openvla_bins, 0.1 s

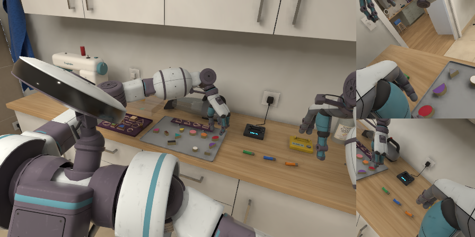R 426 71 715, -3 88 48, 16 -47 87, 119, tips 21 -14 152, 30 130 154, 6 130 155. L 188 53 1094, -2 88 48, -66 -37 65, 18, tips 21 -31 153, 23 -85 155, 9 -54 93. Base. Camera 623, 3 -88 -48

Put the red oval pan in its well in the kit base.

128 128 128 128 128 128 255 128 128 128 128 128 128 128 128 128 129 129 129 128 128 128 40 128 128 128 128 128 128 128 128 128 128 128 128
